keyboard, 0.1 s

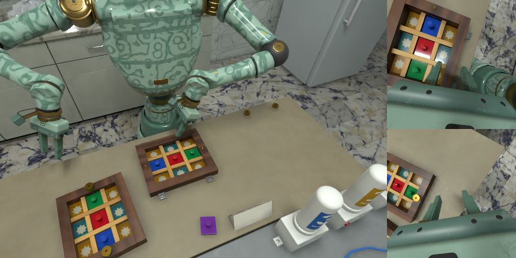R -462 628 465, -18 90 -41, -92 0 40, 50. L -63 681 616, -41 89 -21, -46 0 89, 46. Base. Camera 761, 1 74 67, 100 -1 0

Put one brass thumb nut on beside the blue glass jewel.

R> a7 L> d23 r1 w8 i1 q4 l1
